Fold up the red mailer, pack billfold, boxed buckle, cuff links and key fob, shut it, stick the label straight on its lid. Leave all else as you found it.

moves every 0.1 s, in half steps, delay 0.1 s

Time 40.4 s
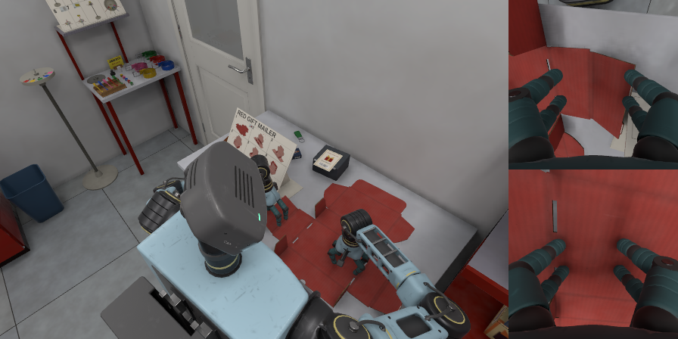C544 R553741380500600500419500559058t519461631i519534631m481534631r481460631e574676307 L496728423517597483432524570070t518543631i519457631m481457631r481548631e413686419

Rm500508500 L540478459494500495500r500493500
L545490453492502494500r500489501
L542506456498502490500r500484502
L534524467506502483500r500478503
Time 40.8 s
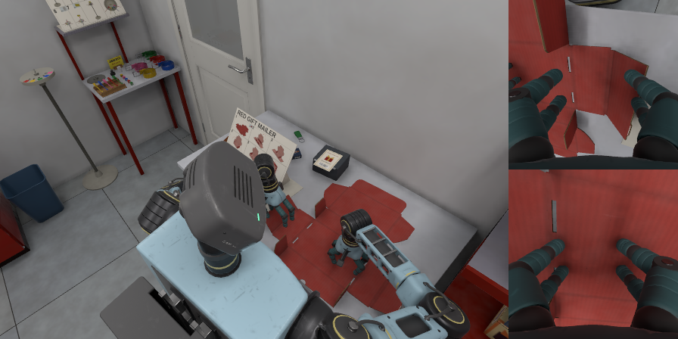C544 R552741380500600500419500559058t519460631i519534631m481539631r481459631e574676307 L502724417519597482433526569070t518543631i519457631m481457631r481563627e418687418

L522538482514502476500r500469504
L511550496517502470500r500464504
L496544507515502474500r500494500
L491544509509502482500r500505500
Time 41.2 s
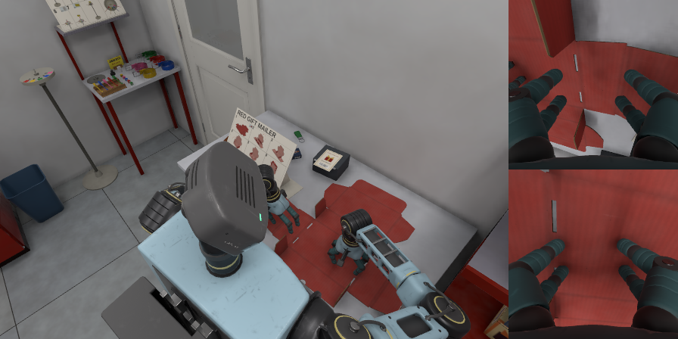C544 R553741380500600500419500559059t519460631i519535631m481541631r481460630e574676307 L505731416532594491437528572070t518543631i519457631m481457631r481534631e412689415

L493536505r500509500
L496522503500500496500
L504498495502500501500
L513466486505498504500
